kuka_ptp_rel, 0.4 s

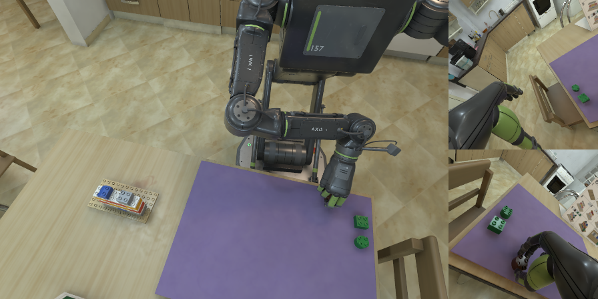R joints 68 7 -95 101 32 -99 106, 428 47 28, 0 -1 -100, 98 -21 1, 24, tips 15 29 123, 24 69 125, 6 68 124, -10 40 64, -21 39 58. L joints 84 67 -54 120 74 -93 48, 446 286 304, 0 -1 -100, -100 0 0, 96, tips 15 12 123, 21 -106 124, 4 -106 125, -13 -107 122, -28 -104 102. Torso joints 359. Base. Camera 746 -232 738, -53 -7 -85, -11 99 -1

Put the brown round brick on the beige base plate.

R: PTP_REL {A1 1.93, A2 4.21, A3 0.82, A4 4.75, A5 2.23, A6 -0.67, A7 -0.43}
R: GRIP(8.9)
R: SET_thumb({thumb_x 0.2, thumb_y 2.1, thumb_z 0.2})
R: SET_index({index_x 0.5, index_y -2.6, index_z -0.7})
R: SET_middle({middle_x 0.0, middle_y -3.5, middle_z -0.7})
R: SET_ring({ring_x 0.1, ring_y 0.5, ring_z -3.8})
R: SET_little({little_x 0.0, little_y 1.2, little_z -1.9})
L: PTP_REL {A1 0.03, A2 -0.09, A3 -0.02, A4 0.07, A5 -0.04, A6 -0.09, A7 0.11}
